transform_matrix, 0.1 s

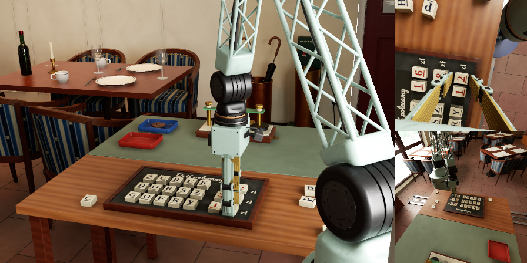R 370 -350 46, 0 0 -100, 0 100 0, 56. Base. Camera 79 854 690, 29 -90 -33, -95 -30 -2
matrix: -1.000 -0.004 -0.001 0.370 -0.004 1.000 0.001 -0.350 0.001 0.001 -1.000 0.046; gripper: 0.056
base: 0.000 0.000 0.000

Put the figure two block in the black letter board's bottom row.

matrix: -1.000 -0.004 -0.001 0.370 -0.004 1.000 0.001 -0.350 0.001 0.001 -1.000 0.066
